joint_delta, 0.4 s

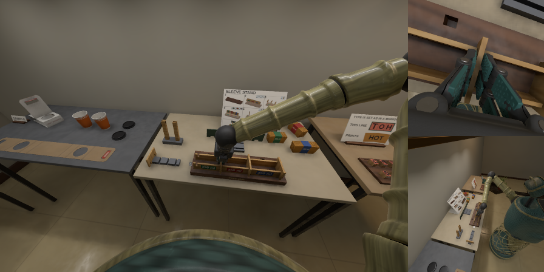R joints 123 28 52 131 78 58 -76, 592 -41 889, 32 0 -95, -3 -100 -1, 12. Torso joints 586. Base. Camera 134 7 1442, 75 7 -66, 9 -100 0

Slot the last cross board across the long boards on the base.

R503500502500505500497512 B500500500
